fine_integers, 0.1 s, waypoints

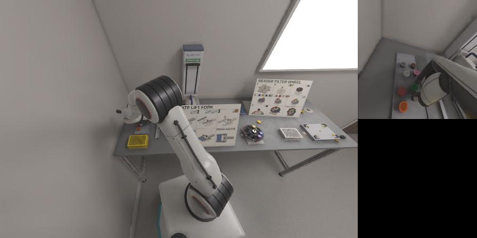R 669 205 28, 12 13 -99, 74 -67 0, 13, tips 22 42 177, 22 91 179, 9 62 106, -14 57 94, -30 56 85. Base. Camera 16 134 766, 62 -20 -76, -31 -95 0
66856,20539,2767,-27969,-12483,-2438,1308,2189,4185,17679,2199,9055,17877,901,6192,10552,-1391,5696,9379,-3012,5584,8458,0,0,0

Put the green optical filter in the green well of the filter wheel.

66865,20540,2763,-28016,-12457,-2344,597,2087,4611,17681,2198,8323,17879,893,6202,10574,-1400,5708,9346,-2978,5589,8464,20,-21,0
